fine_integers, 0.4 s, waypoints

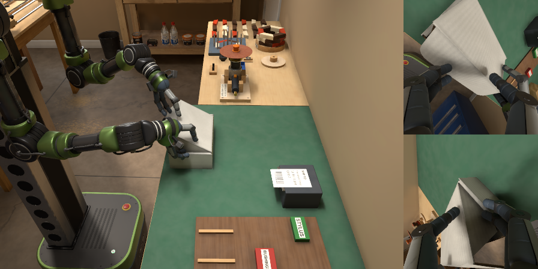R 564 -138 104, 50 35 -79, -58 -54 -61, 40, tips 0 -29 145, 12 30 147, -12 27 146. L 493 -14 156, 36 -24 -90, 60 -68 42, 68, tips 0 43 145, 12 -42 146, -12 -43 146. Base. Camera 673 -935 813, -6 77 -64, 100 6 -3
56407,-13772,10386,-23133,10507,-4405,4024,0,-2878,14475,1152,3027,14663,-1151,2686,14589,49341,-1430,15605,25618,10096,3533,6830,0,4325,14511,1152,-4163,14614,-1151,-4266,14602,0,0,0

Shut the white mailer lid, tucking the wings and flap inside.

56471,-13829,9692,-23168,10481,-4416,5303,0,-3068,14557,1151,3015,14670,-1151,4925,14784,51026,-1474,12625,25607,10092,3537,6873,0,4352,14511,1151,-4212,14630,-1151,-4166,14702,-18,4,1
